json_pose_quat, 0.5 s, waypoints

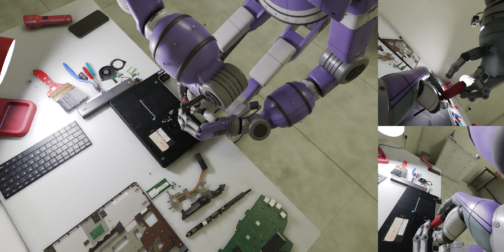R 361 72 162, 3 2 -100, -31 -95 -2, 38, tips 15 20 124, 24 74 125, 7 73 125, -10 40 66. L 367 63 106, 21 -98 -2, -98 -21 -5, 10, tips 16 -30 125, 21 -55 126, 4 -54 125, -10 -34 99. Base. Camera 655 340 788, -35 -30 -89, -76 65 8
{"right": {"position": [0.361, 0.072, 0.162], "rotation": [0.010, -0.987, 0.158, -0.012], "gripper": 0.038, "thumb": [0.015, 0.020, 0.124], "index": [0.024, 0.074, 0.125], "middle": [0.007, 0.073, 0.125], "ring": [-0.010, 0.040, 0.066]}, "left": {"position": [0.367, 0.063, 0.106], "rotation": [0.427, 0.544, -0.461, 0.556], "gripper": 0.010, "thumb": [0.016, -0.030, 0.125], "index": [0.021, -0.055, 0.126], "middle": [0.004, -0.054, 0.125], "ring": [-0.010, -0.034, 0.099]}, "base": [0.000, 0.000, 0.000]}

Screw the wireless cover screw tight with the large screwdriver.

{"right": {"position": [0.362, 0.068, 0.158], "rotation": [0.010, -0.987, 0.159, -0.012], "gripper": 0.012, "thumb": [0.015, 0.033, 0.124], "index": [0.024, 0.061, 0.125], "middle": [0.007, 0.062, 0.125], "ring": [-0.009, 0.041, 0.065]}, "left": {"position": [0.366, 0.063, 0.106], "middle": [0.004, -0.054, 0.124]}, "base": [0.000, -0.001, 0.000]}
